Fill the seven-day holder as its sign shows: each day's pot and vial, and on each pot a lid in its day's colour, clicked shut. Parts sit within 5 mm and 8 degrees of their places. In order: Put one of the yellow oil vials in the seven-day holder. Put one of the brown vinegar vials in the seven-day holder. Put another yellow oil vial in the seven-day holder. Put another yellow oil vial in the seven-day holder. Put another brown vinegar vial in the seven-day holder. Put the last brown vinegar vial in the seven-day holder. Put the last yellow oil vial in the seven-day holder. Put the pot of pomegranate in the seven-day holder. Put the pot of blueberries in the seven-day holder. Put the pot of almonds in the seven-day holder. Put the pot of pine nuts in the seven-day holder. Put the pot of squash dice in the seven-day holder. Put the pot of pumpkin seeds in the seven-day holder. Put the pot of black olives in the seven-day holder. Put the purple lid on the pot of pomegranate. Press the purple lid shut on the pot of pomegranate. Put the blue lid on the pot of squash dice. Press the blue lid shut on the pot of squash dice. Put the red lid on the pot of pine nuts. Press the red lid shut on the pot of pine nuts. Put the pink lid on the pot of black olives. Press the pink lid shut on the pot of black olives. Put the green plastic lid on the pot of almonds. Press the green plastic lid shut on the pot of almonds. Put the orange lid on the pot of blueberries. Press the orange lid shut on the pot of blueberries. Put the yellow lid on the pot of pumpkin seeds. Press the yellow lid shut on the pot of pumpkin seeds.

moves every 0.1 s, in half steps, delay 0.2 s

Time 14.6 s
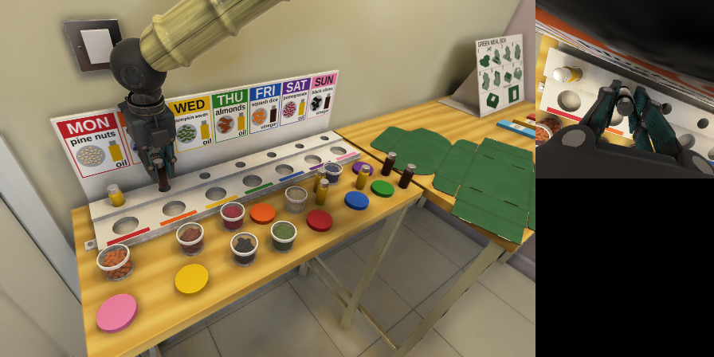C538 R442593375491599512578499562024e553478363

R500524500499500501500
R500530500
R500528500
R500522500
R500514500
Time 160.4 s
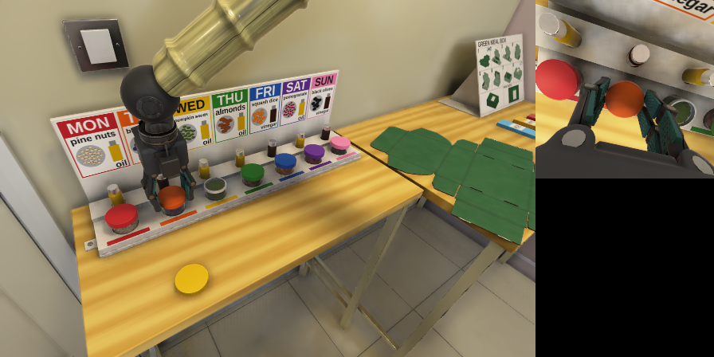C538 R451599361495600508584500554057e555478366

R501504499493500496510
R500500497497500497500
hold
hold
hold
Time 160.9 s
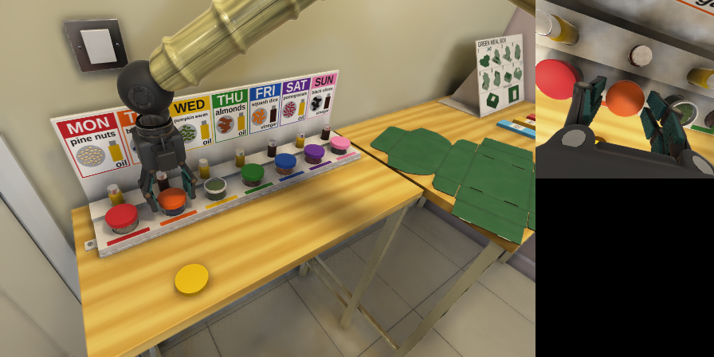C538 R451600361500600500584500554067e555482369

hold
hold
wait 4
R499488499
R499476499
R501480499e507492504
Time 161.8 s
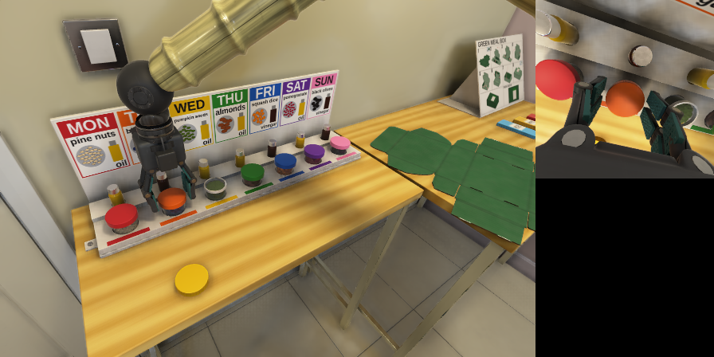C538 R451600361500600500584500554067e555482369

R503490500501500501500
hold
hold
R499500499500500500460
R499500499500500500460
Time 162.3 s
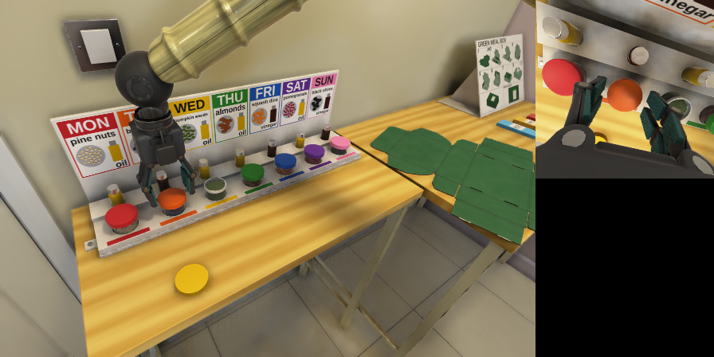C538 R451596362499600501584500554067e557480369

R500500500500500500460
R500500500500500500473
hold
hold
hold
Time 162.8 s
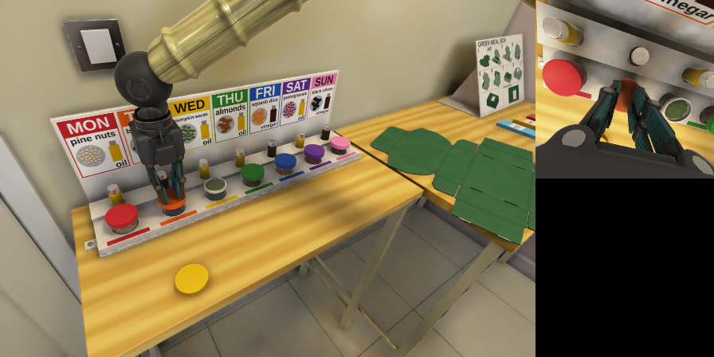C538 R451597361500600501584500554022e556481369

R501506499
R501514499
R500520500
R500530500
R500534500
hold
